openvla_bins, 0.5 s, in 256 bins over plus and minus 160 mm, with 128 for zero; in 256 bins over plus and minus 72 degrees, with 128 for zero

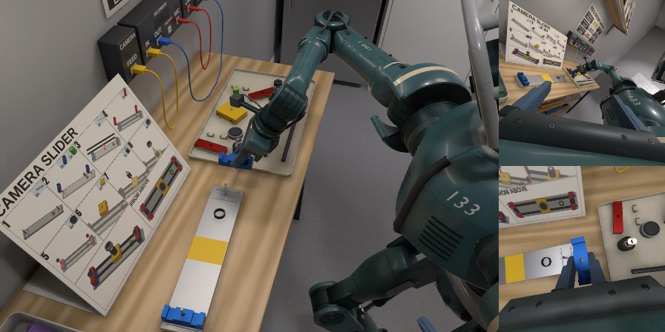R -28 -18 993, -50 53 69, 20 -70 68, 23. L 148 215 471, -33 -58 75, 84 -54 -5, 110. Base. Camera 792, 0 -70 -71

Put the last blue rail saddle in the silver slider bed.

126 143 116 127 128 128 0 128 128 128 128 128 128 255 128 128 128
